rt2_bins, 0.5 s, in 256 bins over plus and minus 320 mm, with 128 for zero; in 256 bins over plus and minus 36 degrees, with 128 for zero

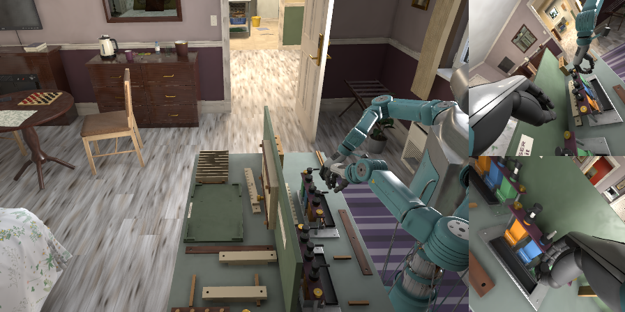R 439 -153 159, -4 -3 -100, 88 48 -5, 21, tips 15 27 124, 21 63 125, 4 64 125. L 440 152 340, 13 -15 -98, -63 75 -20, 5, tips 15 -37 125, 21 -57 126, 4 -57 125. Base. Camera 520 1109 1050, 24 -81 -54, -96 -28 -2

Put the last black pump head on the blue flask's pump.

0 136 134 135 128 127 19 238 128 128 128 128 128 128 128 128 128 128 128 128 128 128 128 244 128 128 128 128 128 128 128 128 128 128 128 128
